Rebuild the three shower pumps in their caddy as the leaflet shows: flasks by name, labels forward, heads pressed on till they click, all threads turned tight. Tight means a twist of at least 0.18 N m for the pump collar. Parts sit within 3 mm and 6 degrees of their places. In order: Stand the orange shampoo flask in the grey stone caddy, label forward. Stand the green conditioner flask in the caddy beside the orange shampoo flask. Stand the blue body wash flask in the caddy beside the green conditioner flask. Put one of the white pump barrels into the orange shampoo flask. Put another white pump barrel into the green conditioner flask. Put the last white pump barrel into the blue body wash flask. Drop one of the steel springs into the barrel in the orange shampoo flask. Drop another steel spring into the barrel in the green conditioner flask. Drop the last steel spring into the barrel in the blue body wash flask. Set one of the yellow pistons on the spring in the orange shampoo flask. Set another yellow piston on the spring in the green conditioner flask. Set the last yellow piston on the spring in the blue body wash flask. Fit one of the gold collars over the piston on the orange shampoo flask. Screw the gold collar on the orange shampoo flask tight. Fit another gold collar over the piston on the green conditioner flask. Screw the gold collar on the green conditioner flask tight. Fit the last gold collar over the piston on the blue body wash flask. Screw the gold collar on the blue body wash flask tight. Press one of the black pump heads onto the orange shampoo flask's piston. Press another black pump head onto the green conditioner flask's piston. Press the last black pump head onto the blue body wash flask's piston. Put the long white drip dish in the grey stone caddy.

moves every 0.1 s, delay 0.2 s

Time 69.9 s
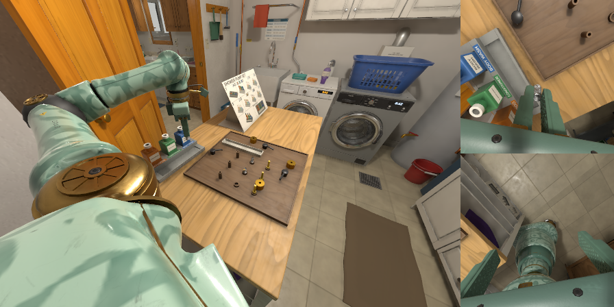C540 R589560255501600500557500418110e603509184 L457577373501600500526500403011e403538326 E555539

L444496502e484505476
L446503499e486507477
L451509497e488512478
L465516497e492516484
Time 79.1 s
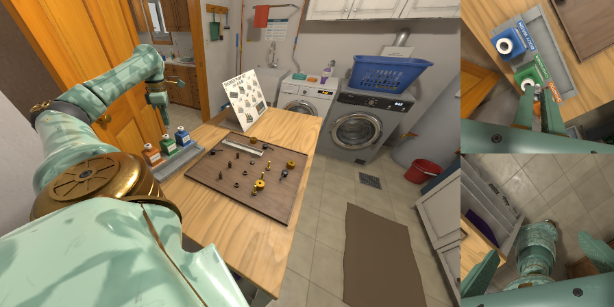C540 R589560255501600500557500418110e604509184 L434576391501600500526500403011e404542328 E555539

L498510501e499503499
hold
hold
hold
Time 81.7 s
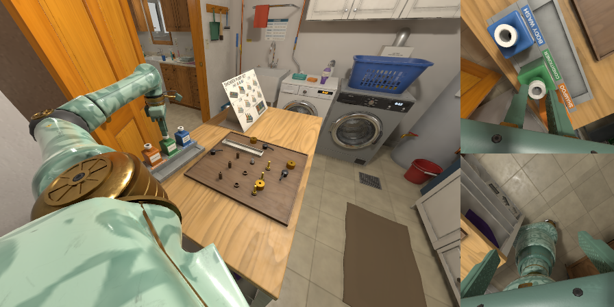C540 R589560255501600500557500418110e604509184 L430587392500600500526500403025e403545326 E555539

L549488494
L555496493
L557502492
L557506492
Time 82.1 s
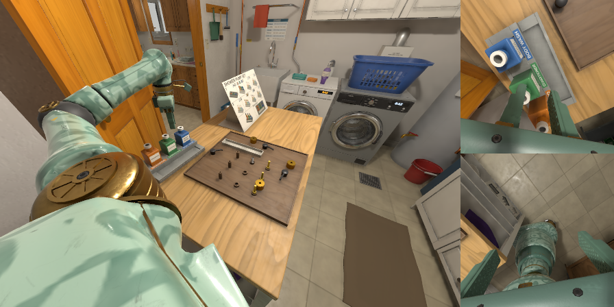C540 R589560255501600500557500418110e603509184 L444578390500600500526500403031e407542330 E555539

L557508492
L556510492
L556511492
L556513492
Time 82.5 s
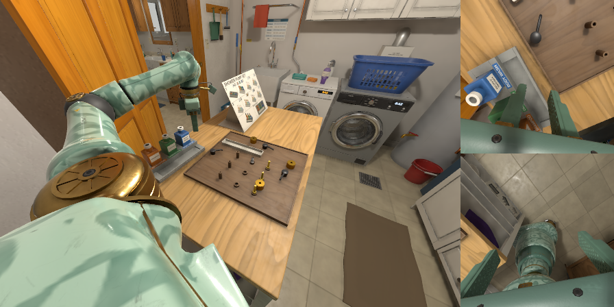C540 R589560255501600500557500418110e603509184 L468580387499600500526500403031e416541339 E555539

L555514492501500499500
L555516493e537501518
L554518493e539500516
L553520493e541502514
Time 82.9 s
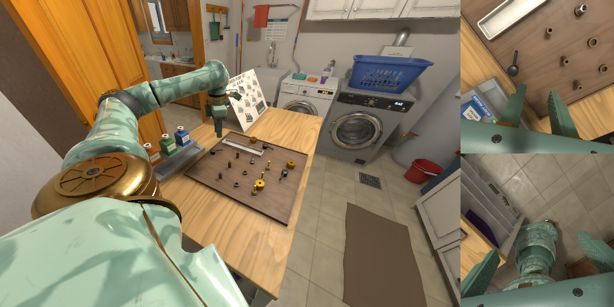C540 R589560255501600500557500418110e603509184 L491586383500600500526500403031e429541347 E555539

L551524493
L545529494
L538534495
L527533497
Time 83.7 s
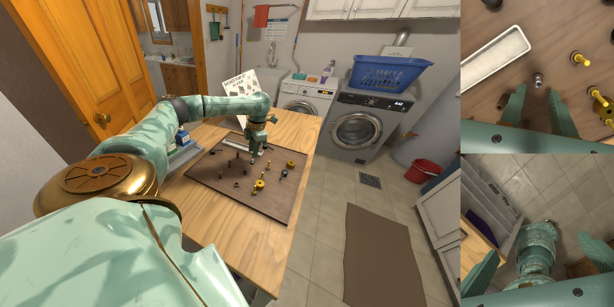C540 R589560255501600500557500418110e603509184 L525608378500600499526500404031e457548354 E555539

hold
hold
L499504500
L499508499
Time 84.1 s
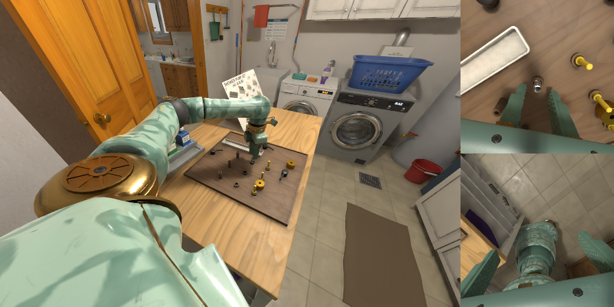C540 R589560255501600500557500418110e603509184 L526609378500600500526500403031e457548354 E555539

L500512499
L500513499
L500508500
hold
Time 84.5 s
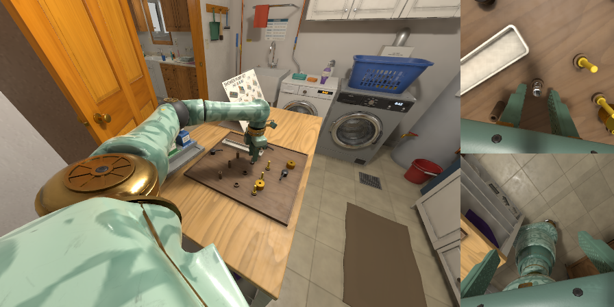C540 R589560255501600500557500418110e603509184 L526613378500600500526500403031e457549354 E555539

hold
L499500500500500500479
L499500500
hold
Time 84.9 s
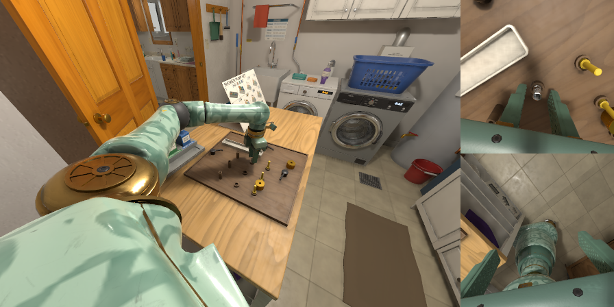C540 R589560255501600500557500418110e603509184 L526615378500600500526500403031e458550354 E555539

hold
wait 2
L500486500500500500497
L498473500500500500507
L491463502
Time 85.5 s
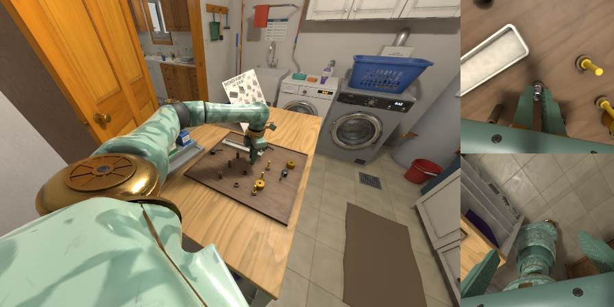C540 R589560255501600500557500418110e603509184 L526615378500600500526500403012e458550354 E555539

L482460505
L471461510
L463466513
L457470515
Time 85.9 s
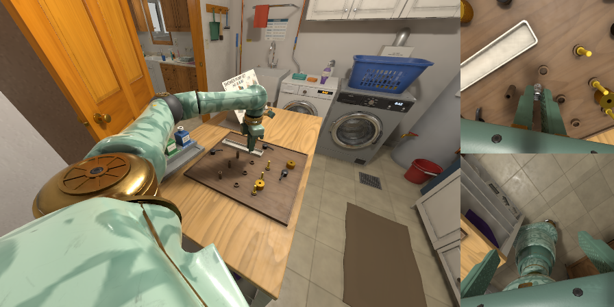C540 R589560255501600500557500418110e603509184 L521599380501600500526500403011e454546354 E555539

L455474516
L453477516
L452479517
L451481517
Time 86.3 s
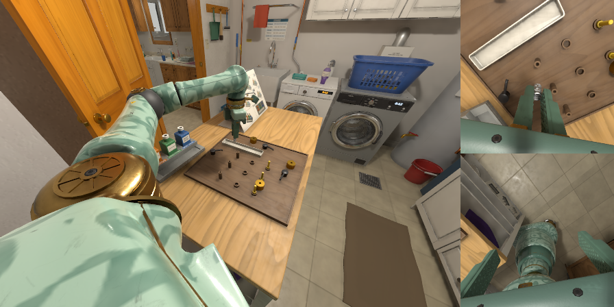C540 R589560255501600500557500418110e603509184 L503587387501600500526500403011e442542351 E555539

L451483517
L451484517
L450485517500499501500
L450487518
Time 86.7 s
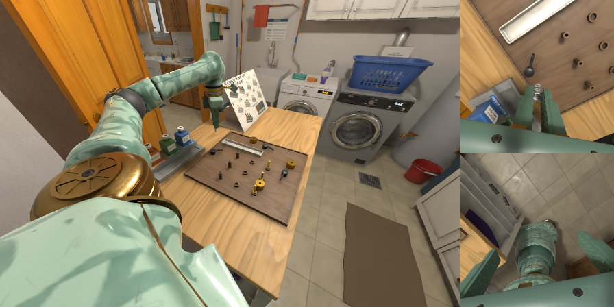C540 R589560255501600500557500418110e603509184 L483580394501600500526500403011e431541347 E555539

L450489518
L449492518
L450496517
L453503516
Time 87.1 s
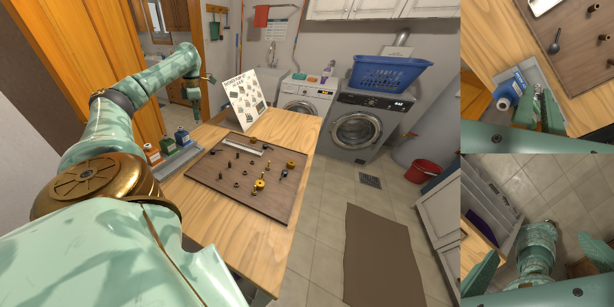C540 R589560255501600500557500418110e603509184 L462575402501600500526500404011e424540344 E555539

L459511514
L471517510500500501500
L484518506
L494514503
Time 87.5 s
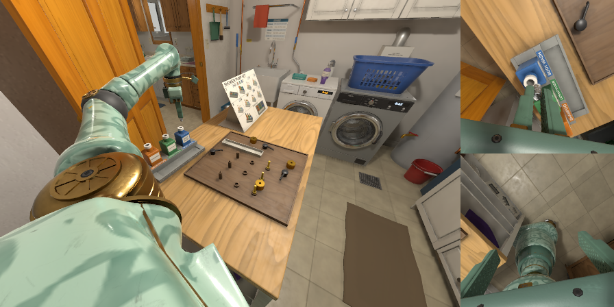C540 R589560255501600500557500418110e603509184 L444577408500600500527500404011e421540342 E555539

L498509500
L500504500
hold
hold
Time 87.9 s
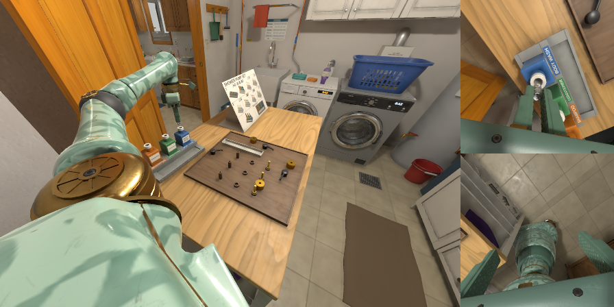C540 R589560255501600500557500418110e603509184 L441583409500600500526500404011e420541341 E555539

hold
L501502499
L502505498
L501507498
L500507499
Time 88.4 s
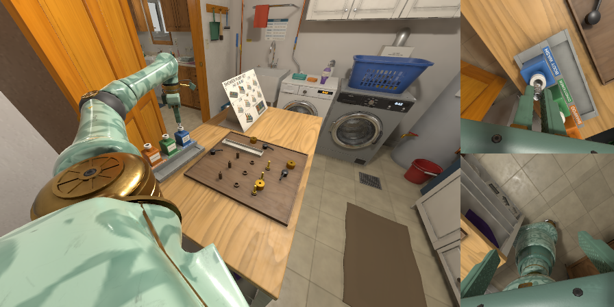C540 R589560255501600500557500418110e603509184 L442583409500600500526500404011e420541341 E555539

L500508500
L499509500
L499510500
L500510499
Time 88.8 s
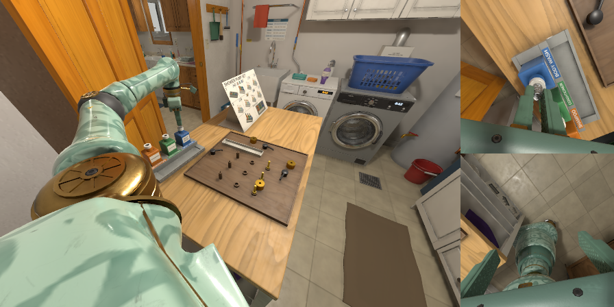C540 R589560255501600500557500418110e603509184 L442587409500600500526500404011e419541341 E555539

L500506499
hold
hold
L500499500500500500514
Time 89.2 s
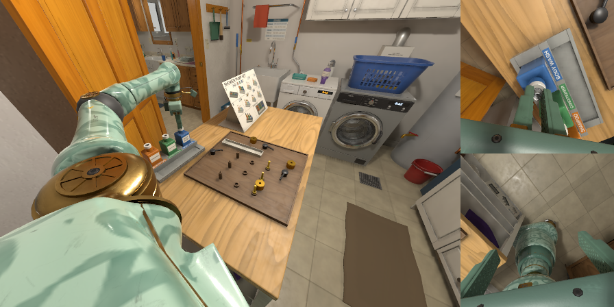C540 R589560255501600500557500418110e603509184 L442590409500600500526500404011e419541340 E555539

hold
hold
hold
L500497499
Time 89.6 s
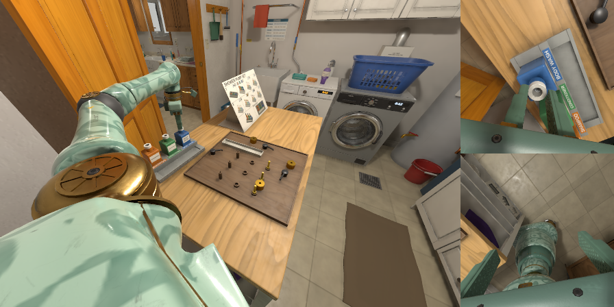C540 R589560255501600500557500418110e603509184 L442590409500600500526500404025e419541341 E555539

L501487499
L505476497
L515472491500498499500
L527474484500495500500
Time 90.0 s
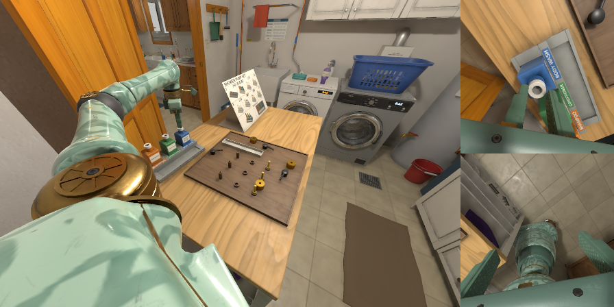C540 R589560255501600500557500418110e603509184 L442587409500600500526500404025e419541341 E555539

L537481478500494500500
L544488473500493500500
L547495469500492500500
L548500467500492500500
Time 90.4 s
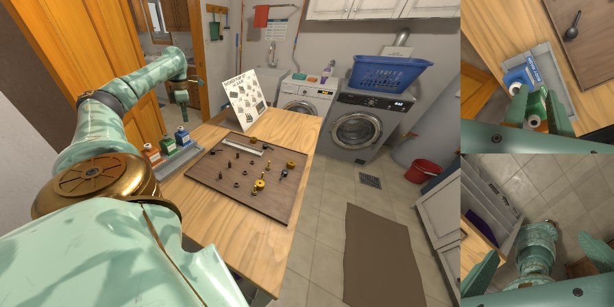C540 R589560255501600500557500418110e603509184 L454577402500600500533500405025e419540341 E555539

L548504465499492499500
L548506464499492499500
L547508463499492499500
L545509462500492499500
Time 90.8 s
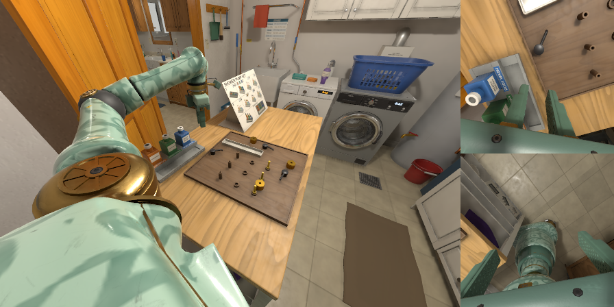C540 R589560255501600500557500418110e603509184 L474578388500600500543500410025e420540341 E555539

L544510461499492499500
L543510460499492500500
Re499500500 L543511459499492500500e522500511
L541512459500493499500
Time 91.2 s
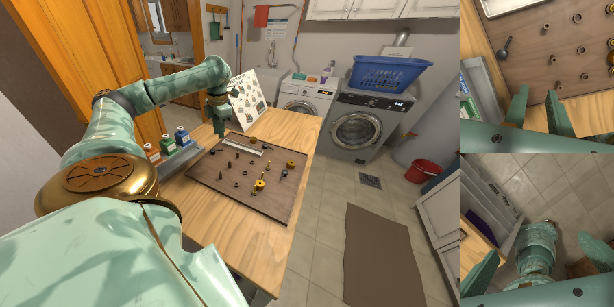C540 R589560255501600500557500418110e603509184 L492581373500600500553500416025e425541344 E555539

L539513459500493499500
L538517457499493499500
L536520458499492499500
L533524460500493499500
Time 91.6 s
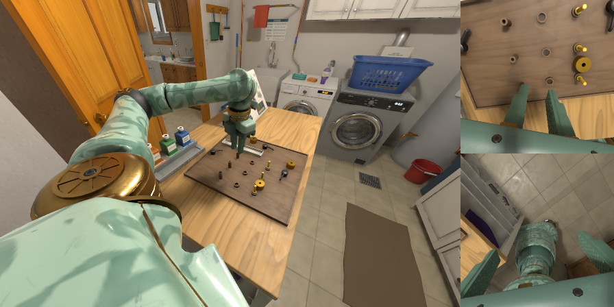C540 R589560255501600500557500418110e603509184 L508587356500600501562501422025e435541349 E555539

L528529465500494499500
L522533470499495499500
L513529481
L506521492500499500500
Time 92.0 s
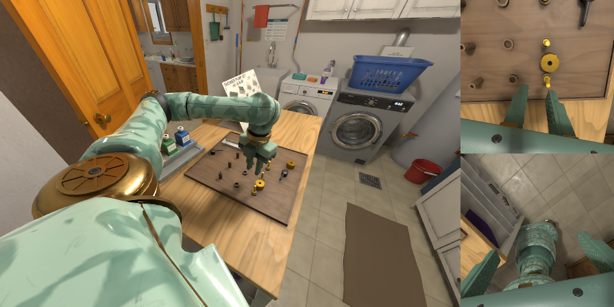C540 R589560255501600500557500418110e603509184 L521598340500600500570500428025e448544353 E555539

L501511498
hold
hold
hold
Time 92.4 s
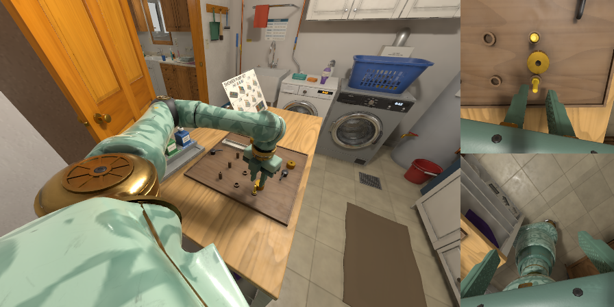C540 R589560255501600500557500418110e603509184 L524605337500600500571500430025e453548354 E555539

L498505499
L496512499
L496518499
L498519499
L500513499
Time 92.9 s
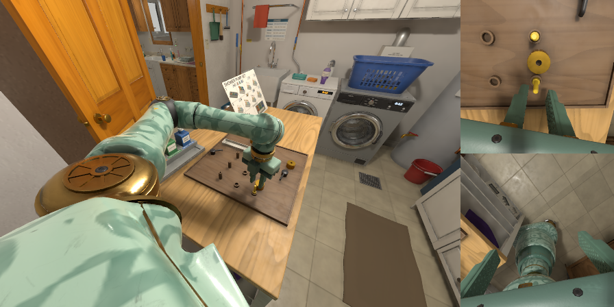C540 R589560255501600500557500418110e603509184 L523608337500600500571500430025e452549354 E555539

L500505500
hold
L499499500500500499483
hold
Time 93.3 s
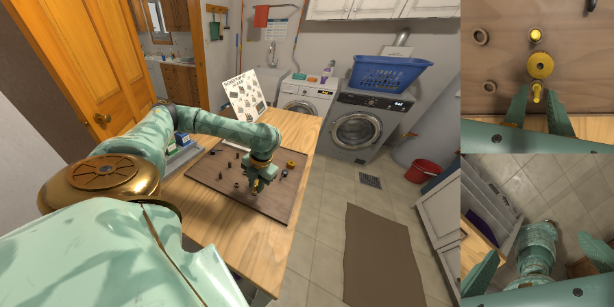C540 R589560255501600500557500418110e603509184 L523613336500600500571500430025e452551353 E555539

hold
L500500499500500500497
hold
hold
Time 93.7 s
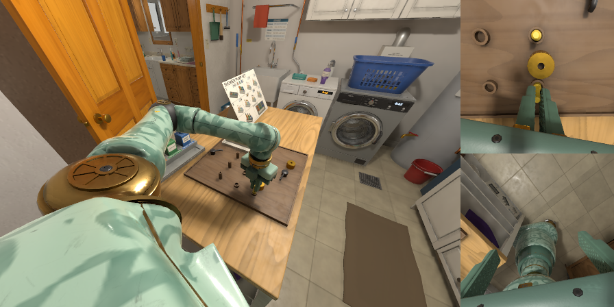C540 R589560255501600500557500418110e603509184 L523613337501600500571500430008e452551353 E555539

hold
hold
L500485500
L500471501
L497461505
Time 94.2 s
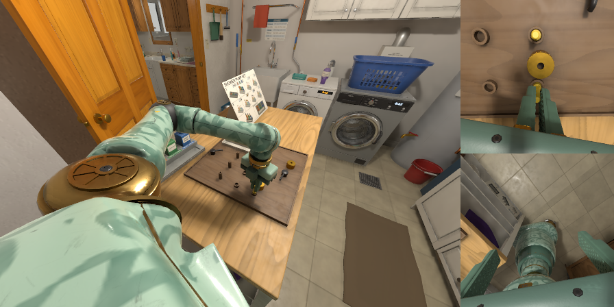C540 R589560255501600500557500418110e603509184 L523613336500600500571500430007e452551353 E555539

L492459509
L483461519
L475466529
L468471535
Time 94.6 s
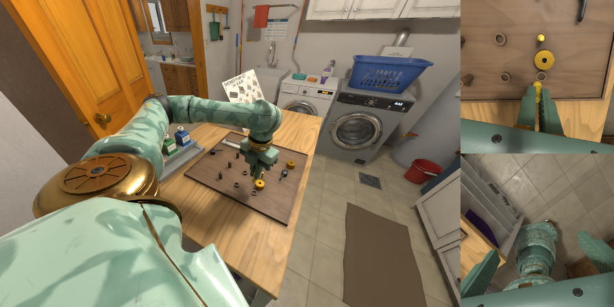C540 R589560255501600500557500418110e603509184 L521597339501600500571499429007e449545353 E555539

L464475538
L460480537500500501500
L457482536
L455484533
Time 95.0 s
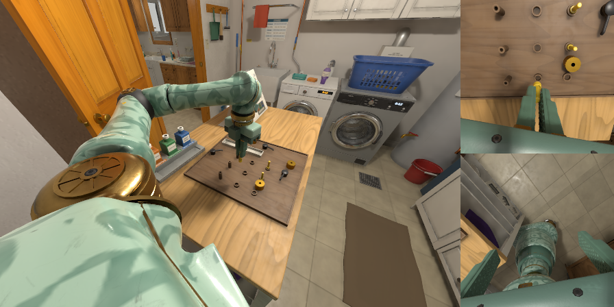C540 R589560255501600500557500418110e603509184 L507585354501600500571499429007e437542350 E555539

L453486530
L451488527500500501500
L449488525e474502483
L447488521e474504482
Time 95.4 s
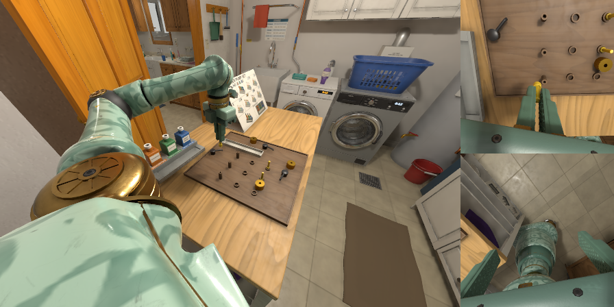C540 R589560255501600500557500418110e603509184 L489579368501600500571499429007e423541343 E555539

L445489517e475505480
L444489512
L443490509500499501500
L443492505e476491474
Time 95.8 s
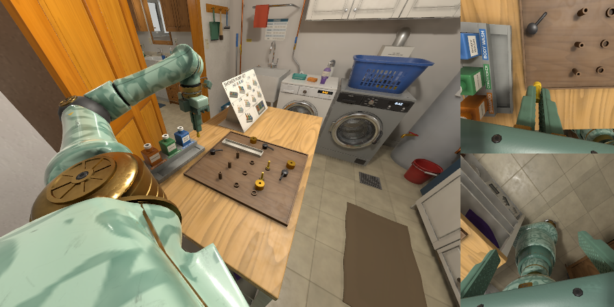C540 R589560255501600500557500418110e603509184 L467574376501600500571499429007e412542335 E555539

L442494502e475485470
L443496498e477485469
L443499495
L445507492
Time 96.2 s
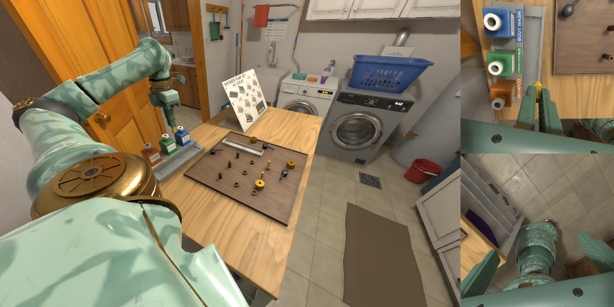C540 R589560255501600500557500418110e603509184 L443571378501600500571499430007e402539324 E555539

L451514491e485513475
L465519492e490517482
L479520494e494516488
L490516497e497510494
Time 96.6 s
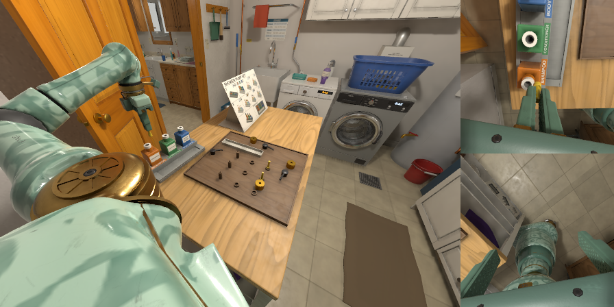C540 R589560255501600500557500418110e603509184 L422575375501600500571500430007e394540312 E555539

L497510499e499507498
hold
L500502500
L500500500
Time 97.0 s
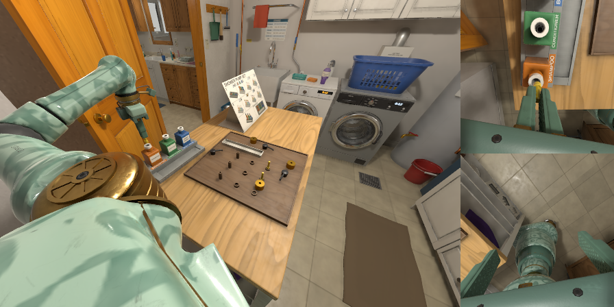C540 R589560255501600500557500418110e604509184 L418581374500600500571500430007e392545309 E555539

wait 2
L499501500
L498503500499500500500
L498505499
L499507499
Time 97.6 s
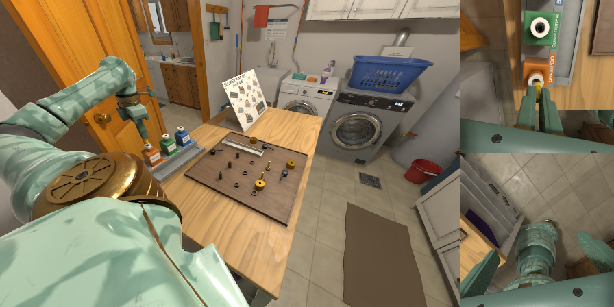C540 R589560255501600500557500418110e603509184 L418581374500600500571500430007e392546309 E555539

L500511499
L501512500
L500508500
hold
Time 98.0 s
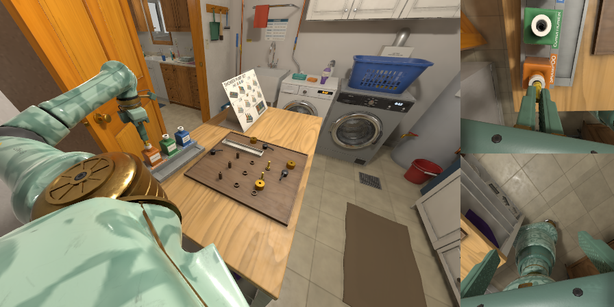C540 R589560255501600500557500418110e603509184 L417585374500600500571499430007e392547308 E555539

hold
hold
L500500500500501500513
hold
hold
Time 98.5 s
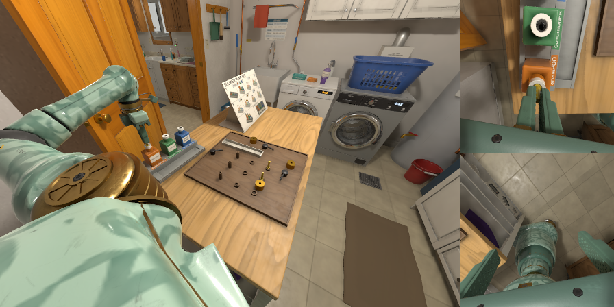C540 R589560255501600500557500418110e603509184 L417587374500600500571499430007e392548308 E555539

hold
L500492499
L500480499e500491501
L503471499500499500500e501484504
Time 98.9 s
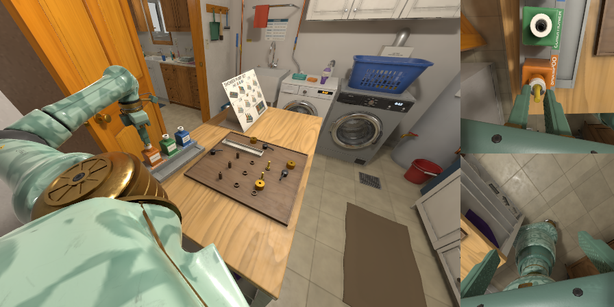C540 R589560255501600500557500418110e603509184 L417587374500600499571499429020e392548308 E555539

L508468500e502480505
L519471499500498500500e504479508
L534478497500498500500
L546486495500497500506
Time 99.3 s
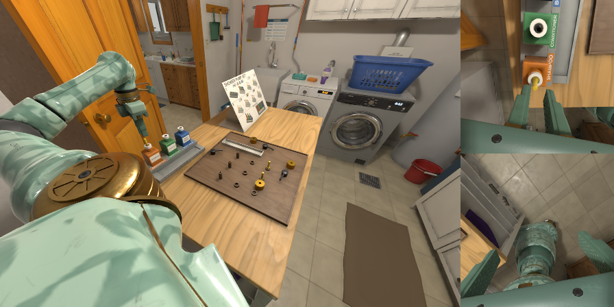C540 R589560255501600500557500418110e603509184 L419577374500600500571499430020e393542310 E555539

L550494494500497500500
L553500494500497500500e512494520
L554504494501497499500e514499522
L554506493501496499500e517499524
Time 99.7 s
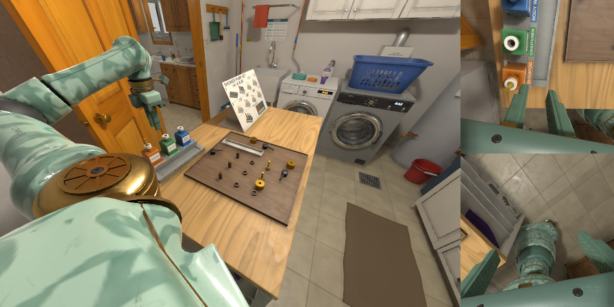C540 R589560255501600500557500418110e603509184 L436570372500600499574500433026e396535315 E555539

L554508492500496499500e520500526
L553509491500497499500e523503528
L553510491500497499500
L553511491500497500500
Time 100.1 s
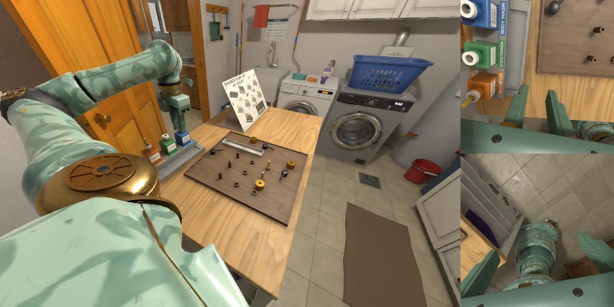C540 R589560255501600500557500418110e603509184 L458572369500600500577500437026e403534325 E555539

L553511490500497500500
L553511490500496499500
L552512489500496499500
L551513488500497499500
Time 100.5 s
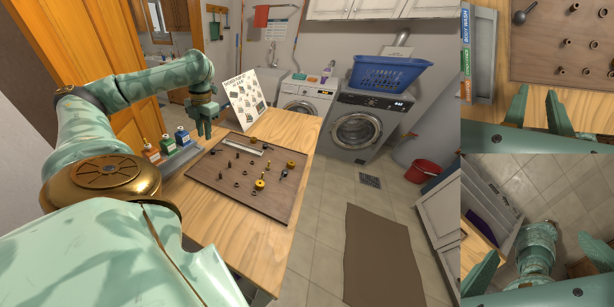C540 R589560255501600500557500418110e603509184 L480577365499600500580500440026e415537337 E555539

L551514488501497499500
L551516488501497499500
L550518488500497500500e544515515
L548520487500497500500e544513512
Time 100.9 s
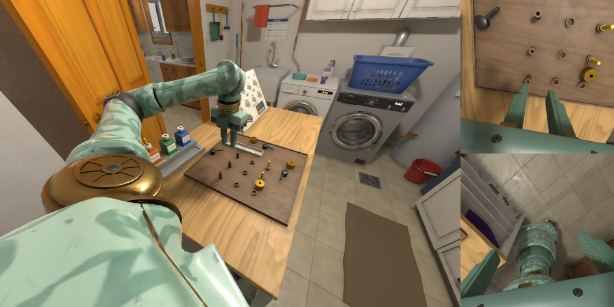C540 R589560255501600500557500418110e603509184 L501583360500600500583500444026e432544348 E555539

L546523487501497499500
L540528489501497499500
L533532491
L523531493500499499500
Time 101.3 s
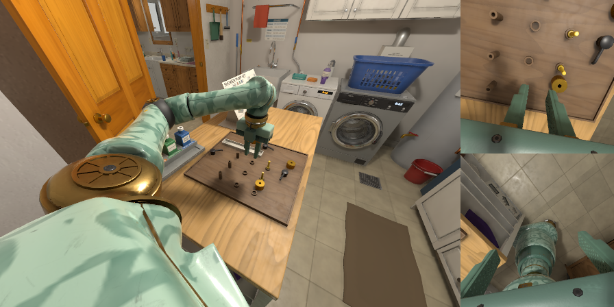C540 R589560255501600500557500418110e603509184 L522591355500600500586500448026e450550353 E555539

L511524496
L503514499
L500506500
hold
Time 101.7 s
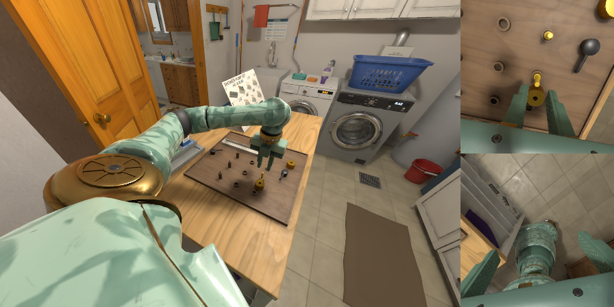C540 R589560255501600500557500418110e603509184 L532603352500600500587500450026e460557353 E555539

hold
hold
L499505501
L498511502
L499517501
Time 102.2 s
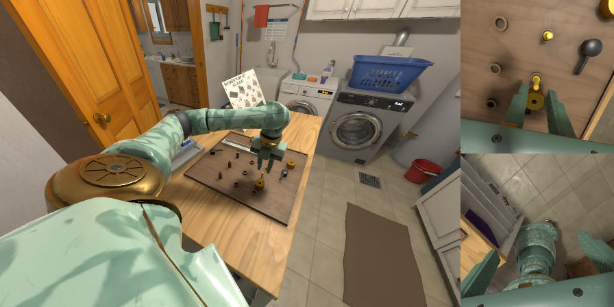C540 R589560255501600500557500418110e603509184 L532605352500600500587499450026e460557353 E555539

L499519501
L500513499
hold
L500500500
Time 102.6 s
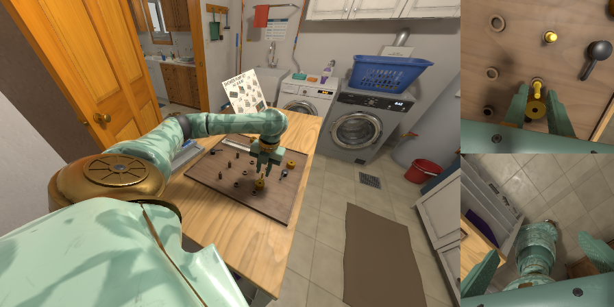C540 R589560255501600500557500418110e603509184 L532611353500600500587499450026e459560352 E555539

L499499500500500500482
hold
hold
L500500500
